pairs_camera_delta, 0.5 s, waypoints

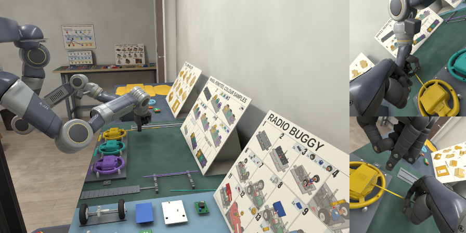R -163 66 1123, -1 91 42, -6 -42 91, 0, tips 18 39 106, 19 51 108, 7 44 68, -10 41 61, -21 40 55. L -252 4 1100, 30 87 38, -95 25 18, 0, tips 21 -44 80, 17 -48 125, 6 -43 75, -10 -40 66, -22 -39 60. Base. Camera 473, -2 -94 -34

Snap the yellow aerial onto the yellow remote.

R: position x=+0 y=+2 z=+0 thumb thumb_x=+0 thumb_y=-6 thumb_z=+0 index index_x=+0 index_y=+5 index_z=+1 middle middle_x=+0 middle_y=+0 middle_z=-1 ring ring_x=+0 ring_y=+0 ring_z=+0 little little_x=+1 little_y=+0 little_z=-1 | L: position x=+0 y=+0 z=+0 thumb thumb_x=+0 thumb_y=+1 thumb_z=+0 index index_x=+0 index_y=-1 index_z=+1 middle middle_x=+0 middle_y=+0 middle_z=+0 ring ring_x=+0 ring_y=+0 ring_z=+0 little little_x=+0 little_y=+0 little_z=+0 | base forward=+0 left=+0 turn_left=+0.0
